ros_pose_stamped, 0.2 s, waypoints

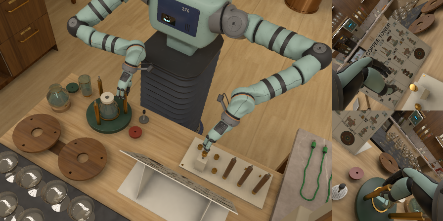R 357 -70 150, 0 1 -100, 100 -4 0, 10, tips 12 28 105, 18 51 105, 3 51 106. L 421 357 231, 0 0 -100, -98 21 0, 30, tips 10 -18 104, 17 -61 106, 3 -61 105. Base. Camera 1004 438 1115, -56 -26 -79, -51 85 8
right_pose: {position: {x: 0.3567, y: -0.0701, z: 0.1502}, orientation: {x: -0.721, y: -0.693, z: -0.004, w: 0.003}}
right_gripper: {position: 0.0102}
right_thumb: {thumb_x: 0.0122, thumb_y: 0.0282, thumb_z: 0.1047}
right_index: {index_x: 0.0180, index_y: 0.0512, index_z: 0.1051}
right_middle: {middle_x: 0.0035, middle_y: 0.0509, middle_z: 0.1057}
left_pose: {position: {x: 0.4210, y: 0.3568, z: 0.2307}, orientation: {x: 0.627, y: -0.779, z: 0.001, w: 0.001}}
left_gripper: {position: 0.0300}
left_thumb: {thumb_x: 0.0104, thumb_y: -0.0180, thumb_z: 0.1042}
left_index: {index_x: 0.0174, index_y: -0.0605, index_z: 0.1058}
left_middle: {middle_x: 0.0033, middle_y: -0.0607, middle_z: 0.1054}
base: {forward: 0.0000, left: 0.0000, turn_left: 0.000}

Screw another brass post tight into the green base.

right_pose: {position: {x: 0.3573, y: -0.0704, z: 0.1508}, orientation: {x: -0.718, y: -0.696, z: -0.001, w: -0.002}}
right_gripper: {position: 0.0000}
right_thumb: {thumb_x: 0.0132, thumb_y: 0.0352, thumb_z: 0.1027}
right_index: {index_x: 0.0180, index_y: 0.0472, index_z: 0.1041}
right_middle: {middle_x: 0.0035, middle_y: 0.0479, middle_z: 0.1047}
left_pose: {position: {x: 0.4211, y: 0.3571, z: 0.2305}, orientation: {x: 0.627, y: -0.779, z: 0.002, w: 0.002}}
left_gripper: {position: 0.0301}
left_thumb: {thumb_x: 0.0105, thumb_y: -0.0180, thumb_z: 0.1042}
left_middle: {middle_x: 0.0041, middle_y: -0.0610, middle_z: 0.1060}
base: {forward: 0.0001, left: 0.0000, turn_left: 0.000}
